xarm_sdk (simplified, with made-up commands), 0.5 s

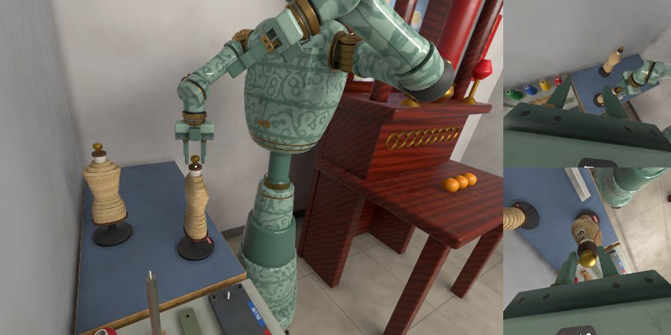R 451 -12 1158, 0 0 -100, -82 57 0, 38. L 537 245 1453, 48 -59 -64, -77 -63 1, 58. Base. Camera 888 606 1485, -69 -60 -42, -68 73 8
right.set_servo_cartesian([451.0, -12.2, 1157.8, 180.0, -0.3, -124.6])
right.set_gripper_position(294)
left.set_servo_cartesian([537.3, 244.8, 1452.7, 179.5, -49.9, -50.2])
left.set_gripper_position(449)
base.move(0.0, 0.0, 0.0)

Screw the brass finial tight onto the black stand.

right.set_servo_cartesian([451.4, -12.1, 1157.7, 179.9, -0.3, -124.6])
right.set_gripper_position(0)
left.set_servo_cartesian([537.3, 244.9, 1452.7, 179.6, -49.9, -50.3])
base.move(0.2, 0.0, 0.0)
